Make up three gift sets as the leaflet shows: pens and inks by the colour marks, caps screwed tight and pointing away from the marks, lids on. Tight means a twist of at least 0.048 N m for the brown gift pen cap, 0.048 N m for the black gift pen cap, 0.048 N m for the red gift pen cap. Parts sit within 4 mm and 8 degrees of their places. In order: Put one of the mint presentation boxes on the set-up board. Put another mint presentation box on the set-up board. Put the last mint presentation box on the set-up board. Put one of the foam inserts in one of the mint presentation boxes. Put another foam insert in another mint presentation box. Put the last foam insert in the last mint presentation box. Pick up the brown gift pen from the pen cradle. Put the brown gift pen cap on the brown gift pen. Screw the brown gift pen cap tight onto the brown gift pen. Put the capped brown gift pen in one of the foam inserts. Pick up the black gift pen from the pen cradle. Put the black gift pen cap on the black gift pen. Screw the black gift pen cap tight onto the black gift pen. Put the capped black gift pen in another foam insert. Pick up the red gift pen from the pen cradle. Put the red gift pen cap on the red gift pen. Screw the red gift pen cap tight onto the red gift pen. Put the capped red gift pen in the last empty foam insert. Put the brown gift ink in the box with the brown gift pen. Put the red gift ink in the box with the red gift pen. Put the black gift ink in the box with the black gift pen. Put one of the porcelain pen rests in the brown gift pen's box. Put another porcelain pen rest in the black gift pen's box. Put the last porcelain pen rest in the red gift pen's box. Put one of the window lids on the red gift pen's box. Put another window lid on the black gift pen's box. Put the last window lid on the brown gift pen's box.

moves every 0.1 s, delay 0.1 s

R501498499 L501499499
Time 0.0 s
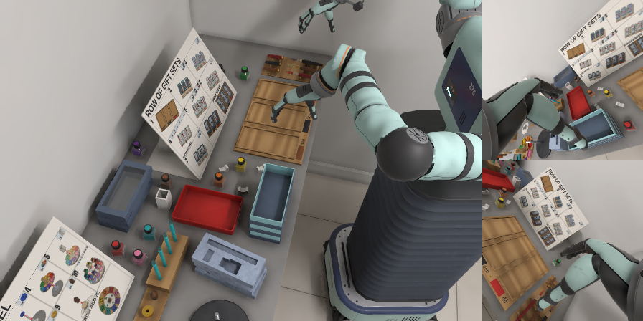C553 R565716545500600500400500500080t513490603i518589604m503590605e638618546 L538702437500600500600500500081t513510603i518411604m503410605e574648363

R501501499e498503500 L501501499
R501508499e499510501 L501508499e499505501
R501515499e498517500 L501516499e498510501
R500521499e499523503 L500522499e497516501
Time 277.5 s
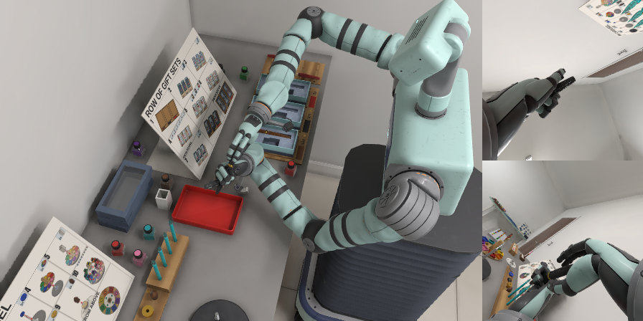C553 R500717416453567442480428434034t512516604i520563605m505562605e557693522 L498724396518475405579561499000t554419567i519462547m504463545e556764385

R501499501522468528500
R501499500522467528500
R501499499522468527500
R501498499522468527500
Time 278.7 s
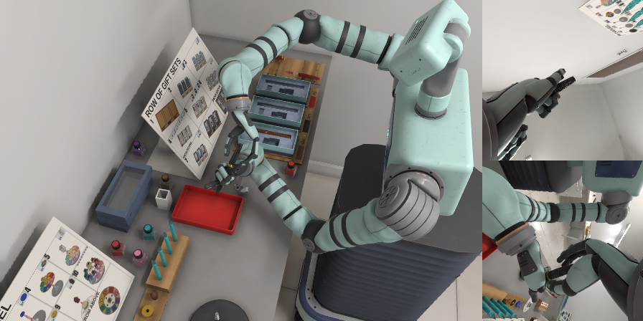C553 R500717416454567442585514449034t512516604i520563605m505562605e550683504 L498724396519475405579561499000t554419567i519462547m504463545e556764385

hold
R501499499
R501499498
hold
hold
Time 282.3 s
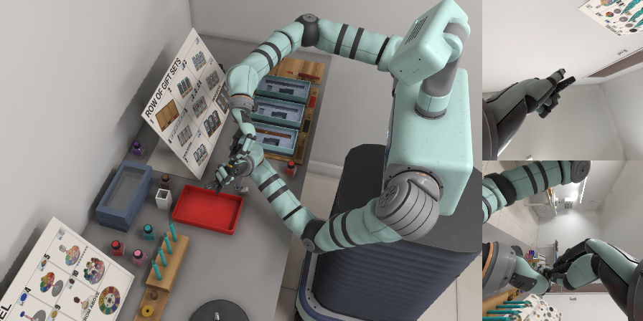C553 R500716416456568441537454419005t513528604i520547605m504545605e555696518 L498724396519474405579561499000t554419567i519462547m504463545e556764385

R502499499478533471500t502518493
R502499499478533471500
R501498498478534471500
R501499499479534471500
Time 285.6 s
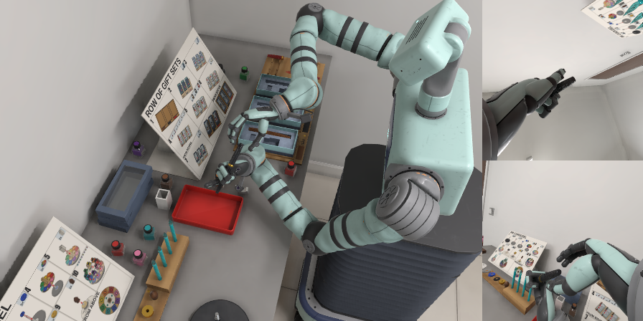C553 R507710423460569440412453504036t513515604i521564605m506564605e558685522 L498724398513470406579561491000t554419567i519462547m504463545e556766380

R518512502511476498500e515483517 L505501510482519499500
R518515499512473498500 L505501511481521499500
R519516498512472498500 L505501510480521499500
R520516499511472497500 L505500510479521500500
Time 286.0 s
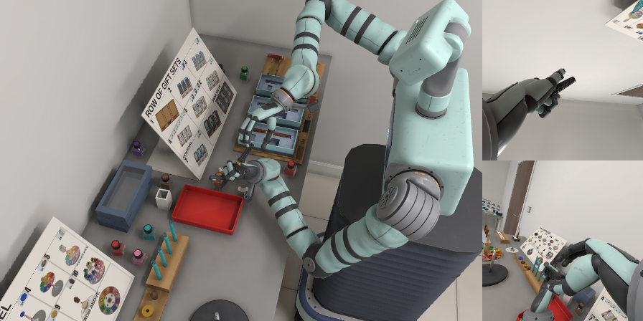C553 R514715424480578441415457471036t513515604i521564605m506564605e563679527 L499724402489449414573554459000t554419567i519462547m504463545e556766367

R519516499511472497500 L505500510479521500500
R518516498511473498500 L504500510480521499500
R518515498512473498500e503443448 L504500509480522499500
R519515498512473498500e501455444 L504499509480522500500
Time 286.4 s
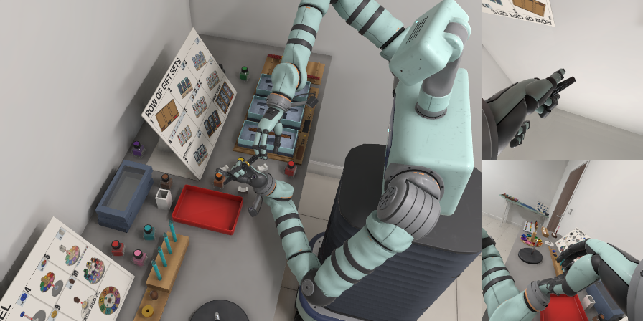C553 R523723424506588452434467432036t513515604i521564605m506564605e565660519 L500725408465427441554535424000t554419567i519462547m504463545e552761347

R520517499513473498500e498471447 L503499509480522500500
R520517499513473498500 L502499510479522500500
R520518500513473498500 L502498510479522500500
R519516499512474498500 L502497510480521500500
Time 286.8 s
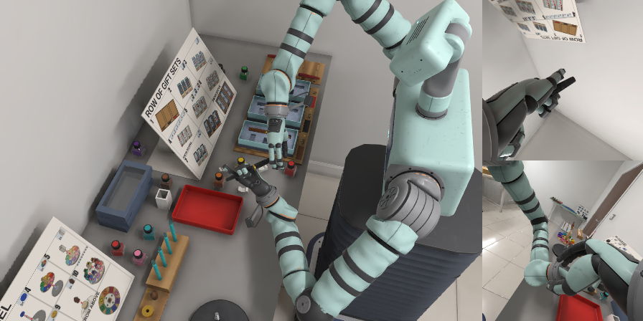C553 R532731423524594475467483407036t513515604i521564605m506564605e565647498 L501725414451415480525508403000t554419567i519462547m504463545e546747331

R518514499511476498500 L502497510482519500500e484457481
R515511499508482499500 L502497507486514500500
R510507500505489499500 L501496505491509500500
R506502500502495500500 L501496503496505500500
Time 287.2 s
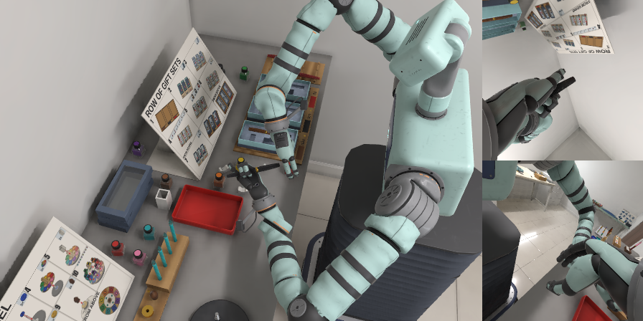C553 R540738423531595500503500400036t513515604i521564605m506564605e562647482 L501725418450415518497481402000t554419567i519462547m504463545e540729321

L501497502498502500500
R502499501500500500500
R501499501
hold
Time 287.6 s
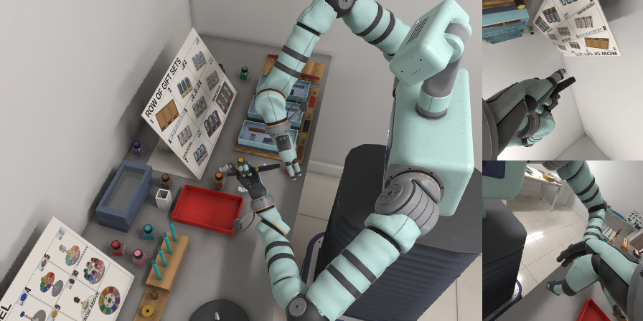C553 R541739424531595502505501400036t513515604i521564605m506564605e562647481 L501725419450416522494478403000t554419567i519462547m504463545e539728321

hold
hold
hold
R502498502 L502499501
hold
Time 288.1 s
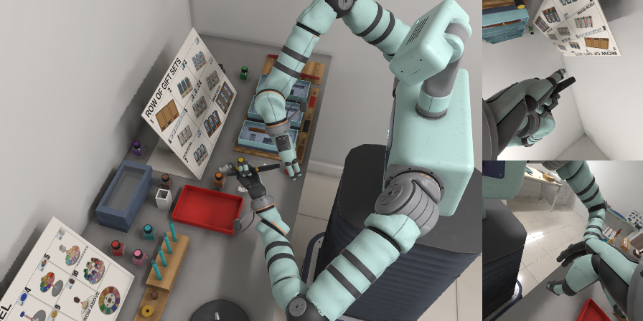C553 R540739424531595502505501400036t513515604i521564605m506564605e562647482 L501725419450416522494478403000t554419567i519462547m504463545e539728321

R501499501
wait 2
Rt504502501i500503500
Rt523513499i500516499m500510502
Rt540531489i501534493m499533500
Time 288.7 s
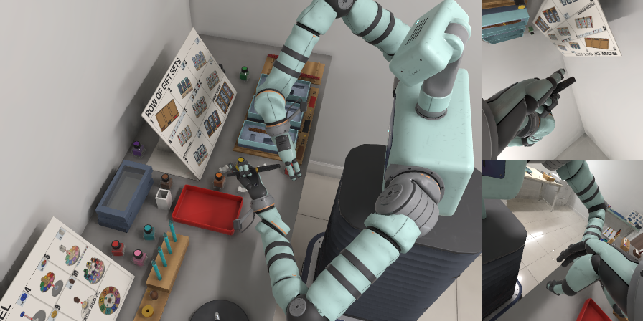C553 R540739424531595502505501400036t513515604i521564605m506564605e562648482 L501725419450416522494478403000t554419567i519462547m504463545e539728321

Rt541547474i502549479m499550491
Rt520555463i501540478m498551480
Rt495547465m498533481
Rt487529478i500509492
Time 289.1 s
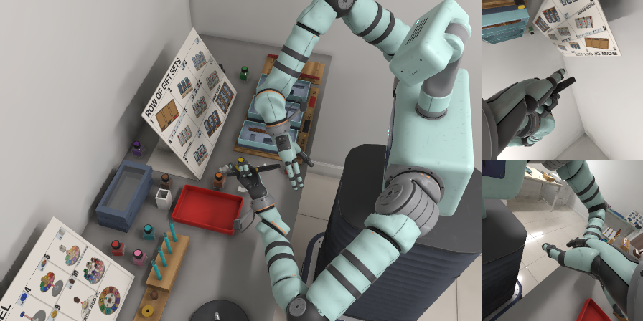C553 R540739424531595502505501400037t561567577i522615587m504619595e562647482 L501725419450416522494478403000t554419567i519462547m504463545e539728321

Rt494511491i500500499
Rt496503499i499486509m500493505
Rt501498502i498465512m500472513
Rt502496504i498457504m501454509
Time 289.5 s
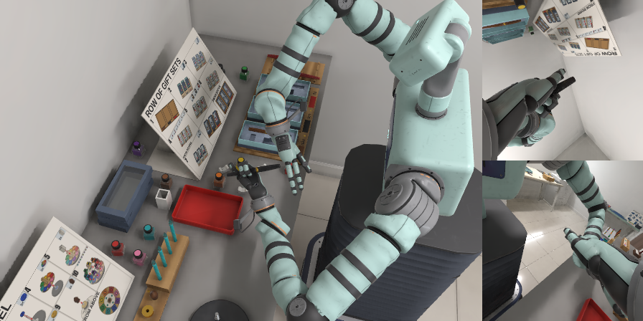C553 R540739424531595502505501400022t551586562i522615586m503625589e562648482 L501725419450416522494478403000t554419567i519462547m504463545e539728321

Ri498464497m501456501
Rt504497501i499482495m500473495
Ri500492497
Rt501498501m500495497
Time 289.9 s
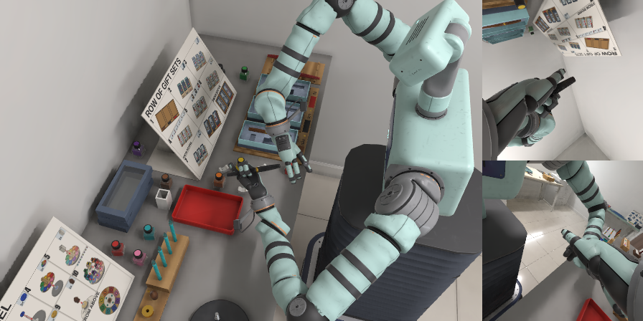C553 R540739424531595502505501400000t553582566i519570590m504576597e562648482 L501725419450416522494478403000t554419567i519462547m504463545e539728321

hold
R499499501500499500500i499489493m500486492
R496499503500499499500
R491500502500499499500i500490493m500489493
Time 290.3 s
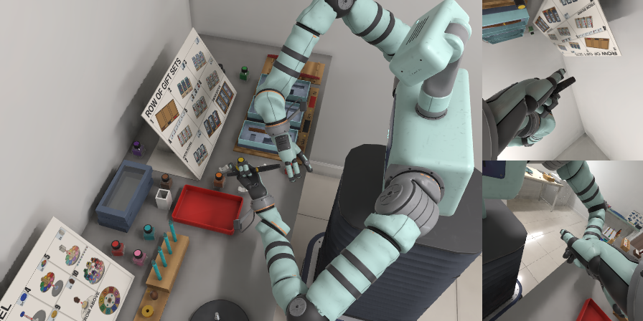C553 R540739424531595503506501400000t554580567i519562585m504564590e561648482 L501725419450416522494478403000t554419567i519462547m504463545e539728321

R486501501i500491493m500490492
R483502500i500492492m500491491
R482503499i500495495m500494494
R483503499m500498498
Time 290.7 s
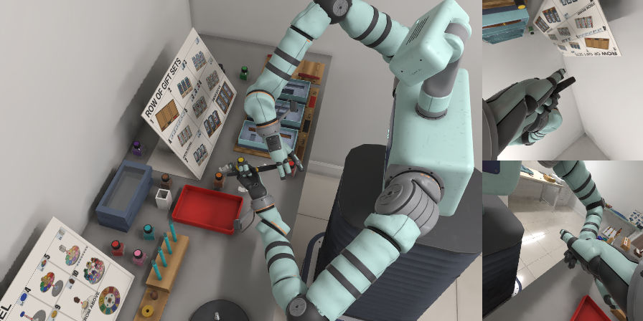C553 R534740424532595503507501400000t554580567i519551577m504553582e559652480 L501725419450416522494478403000t554419567i519462547m504463545e539728321

R485502499t499501500i500498498m500498498
R487502500t497502500i500498497m500498497
R490501500t496502499i500497496m500497496
R494500500t495502499i500498497m500497496
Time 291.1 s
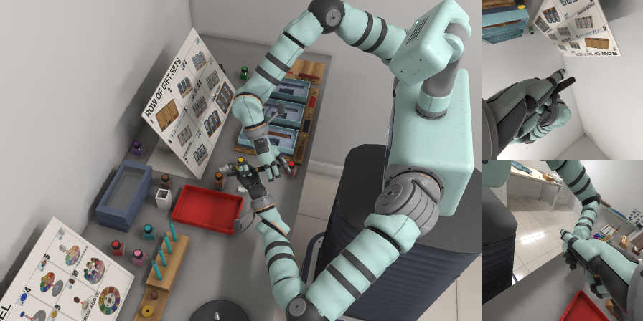C553 R526741424532595503507501400000t553581567i519548573m504550578e556657478 L501725419450416522494478403000t554419567i519462547m504463545e539728321

Ri500498496m500497495
R501499501t497501499i500498495m500497495
Rt498501500m500497495
Rt498501500i500498496m500498495
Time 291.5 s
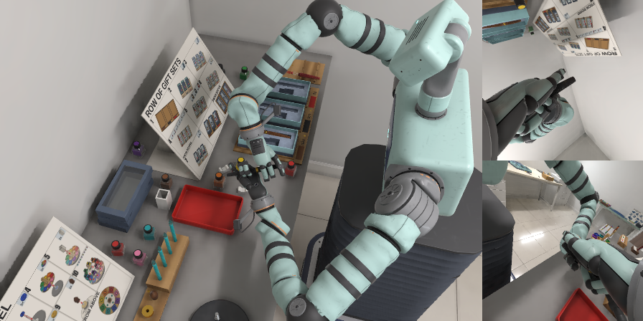C553 R524742424532595503507501400000t548583566i519545568m504546571e555658478 L501725419450416522494478403000t554419567i519462547m504463545e539728321

Ri500498496m500498495
Ri500499496m500498495
Ri500499496m500499495
Ri500499496m500499495
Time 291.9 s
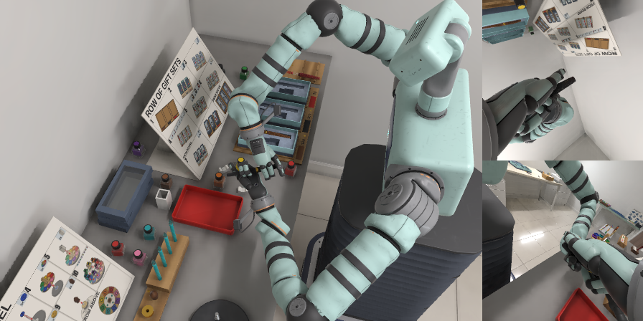C553 R524742424532595503507501400000t546584566i519544564m504544566e555658478 L501725419450416522494478403000t554419567i519462547m504463545e539728321

Ri500499496m500499496
Ri500499496m500500496
R501499500i500500496m500500496
Ri500500496m500500496
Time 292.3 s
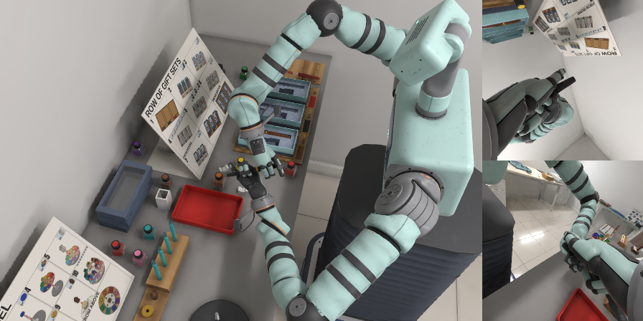C553 R524742423532595503507501400000t546584566i519542559m504543560e555658478 L501725419450416522494478403000t554419567i519462547m504463545e539728321

R502499499t501500500i500500496m500500496
R502500499t503499501i500500496m500500496
Rt505498501m500500496
R502500500t507497501i500500496m500501496
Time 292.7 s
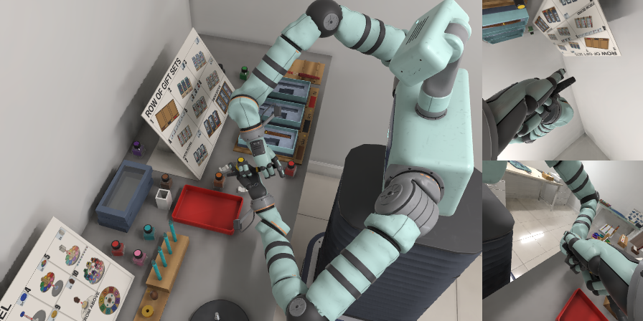C553 R525743423532595503507501400000t547584566i519542556m504542556e555658477 L501725419450416522494478403000t554419567i519462547m504463545e539728321

R502500499m500501496
Rt504498501m500501496
R502500499i500500497
Ri500501497m500501496
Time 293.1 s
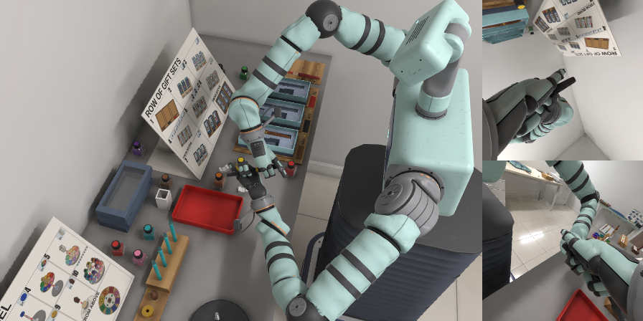C553 R525743422532595503507501400000t553581566i519540554m504541552e555659477 L501725419450416522494478403000t554419567i519462547m504463545e539728321

R502500500i500501497
R502500499499500500500i501501497m500501496 L501498500501500500500
R502500498497500500500i501501497 L501498500502500500500
R502500497491502500500i500501497m500501496 L502498499506499500500
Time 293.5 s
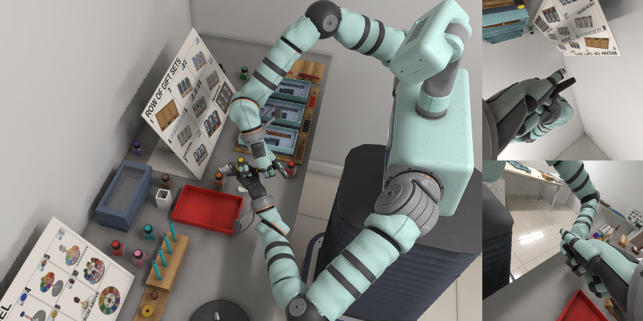C553 R525744421532595501506499400000t554581567i519539552m504539549e554660478 L501725419451416521494479402000t554419567i519462547m504463545e539728321

R503500495481504499500i500501497 L502498497512497500500
R502499494474505498500i500501497m500502497 L502499496517496501500
R502498493471506498500i500501497m500502497 L502500496519496501500
R502497492469506498500i500501497m500502497 L502500495520496501500t499500500
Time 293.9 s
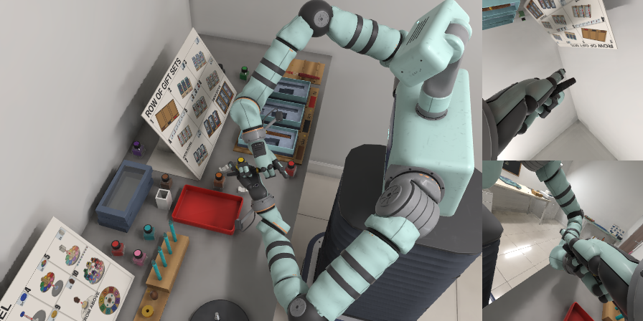C553 R525744418533591477501475403000t554581567i519538549m504538547e552667489 L501725417451413505497495400000t554419567i519462547m504463545e541735324

R501496491469506498500 L502501494520495501500
R501495492469507498500 L503502494520495501500t498499500
R501494493469507498500i500502499 L503502495520496502500t497498499
R501494494471506498500 L503501496519496502500t496498499
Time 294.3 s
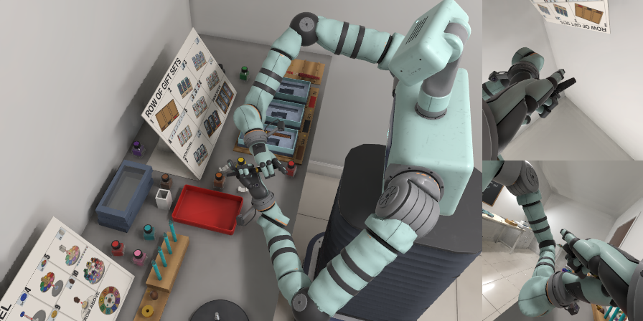C553 R525742413532570436492435424000t554581567i519537547m504537545e550688505 L502726413453415476504525403000t553419567i519462548m504463545e545748333

R500494496476505498500 L502501497516497501500
R500495497483504499500 L502500498511498500500t497499500
Lt497499499
L502499500
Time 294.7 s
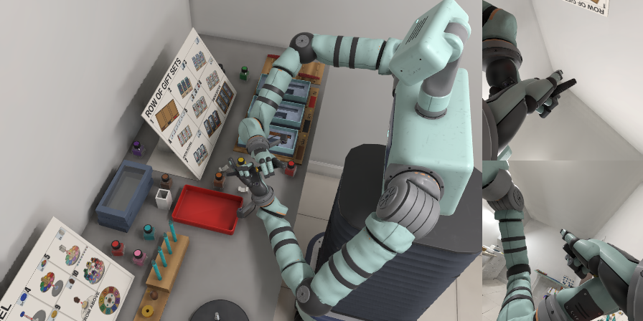C553 R525739410527544414485414451000t554581567i519537546m504537545e552707510 L502727411456422455507547412000t549417566i519462548m504462545e549757342

hold
Lt499500500
Ri500501499m500502498 Lt499500500
Ri500502505m500501506
Ri500503511m500504515
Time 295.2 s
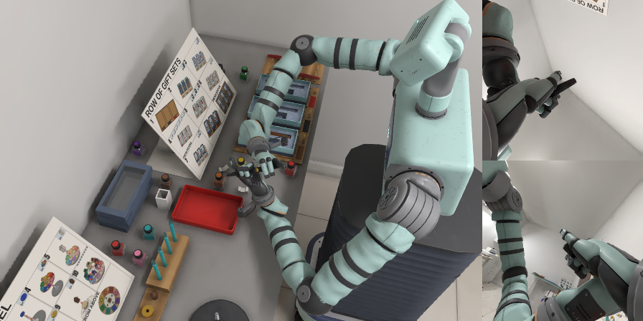C553 R525739410527542413485413453000t554581567i519537546m504537545e552708510 L502727411456423454508548412000t546416565i519462548m504462545e549757342

Ri500504512m500505518
Ri500504510m500506515
Ri500504507m500505510
Ri500505506m500505506 Lt502500500
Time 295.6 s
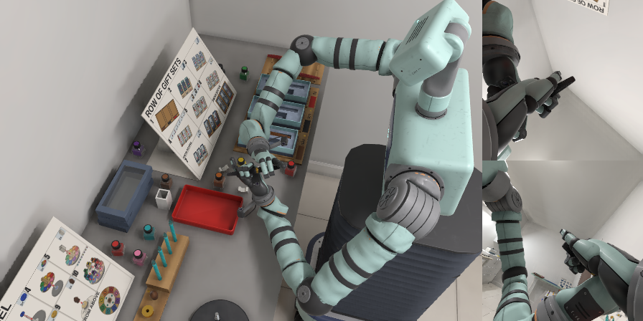C553 R525739410527542413485413453000t554581567i519540559m504541563e552708510 L502727411456423454507548412000t545416565i519462547m504463545e549757342

R502499500500500500500t501499501i500505504 Lt504501501
Ri500505503m500500499 Lt506502501
Rt498500500 Lt507503502
R501498501t496501500i500504503m500499500
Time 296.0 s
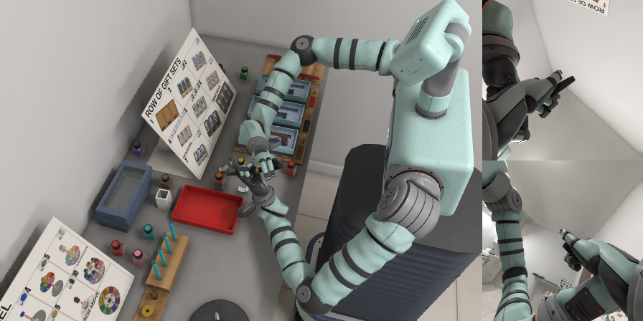C553 R525739410527542413485413453000t555581567i519544565m504544567e552709510 L502727411455423455507548412000t550417566i519462547m504463545e549757342

R501498502t497500500
R501499502t503497501i500505504m500503504
R501500503
R501500503t503497501i500504504m500503505
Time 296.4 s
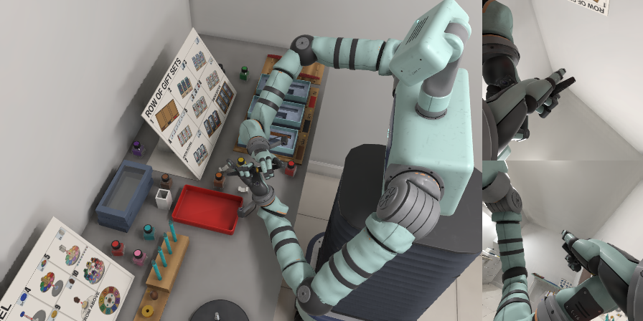C553 R525739411527542413485413453000t551582566i519548569m504544568e552709510 L502727411455423454507548412000t555419567i519462547m504463545e549757342

R501499503i500502503
R501499503t501499501i500502504m500502505
R501499503t500500501i500499501m500502504
R503499503t501500500i500499502m500503506
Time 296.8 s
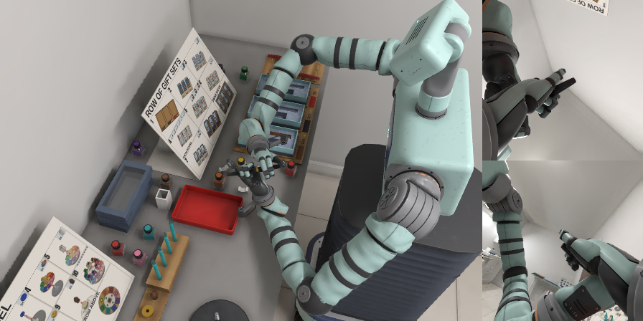C553 R525740412527542413485413453000t554579567i519551574m504548574e553709511 L502727411456423454507548412000t554419567i519462547m504463545e549757342

R507498503t500501499i500498501
R511497502i500501503m500504505
R515496502i500501502
R521494502t499501500i500502502m500503503
